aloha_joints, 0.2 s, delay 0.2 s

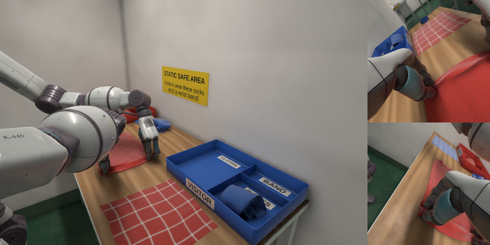R joints 39 58 -65 114 79 -49 -44, 430 -152 23, 0 1 -100, 7 100 1, 4, tips 21 43 154, 30 67 155, 6 67 155. L joints 45 8 -51 76 61 -71 -49, 618 -168 23, 1 0 -100, 2 100 0, 7, tips 22 -43 155, 30 -68 156, 6 -71 156. Torso joints 570. Base. Camera 298 -887 477, 54 76 -36, 82 -57 1
[0.793, 0.140, -0.894, 1.322, 1.067, -1.233, -0.849, 0.06, 0.022, -0.043, 0.155, 0.030, -0.068, 0.156, 0.006, -0.071, 0.156, 0.677, 1.006, -1.132, 1.995, 1.384, -0.856, -0.770, 0.03, 0.021, 0.043, 0.154, 0.030, 0.067, 0.155, 0.006, 0.067, 0.155, 0.570, 0.000, 0.000, 0.000]

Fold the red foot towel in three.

[0.793, 0.142, -0.893, 1.319, 1.068, -1.234, -0.852, 0.00, 0.024, -0.072, 0.143, 0.029, -0.050, 0.148, 0.007, -0.060, 0.150, 0.678, 1.001, -1.133, 1.992, 1.379, -0.856, -0.768, 0.00, 0.023, 0.057, 0.150, 0.030, 0.056, 0.152, 0.006, 0.061, 0.153, 0.570, 0.000, 0.000, 0.000]
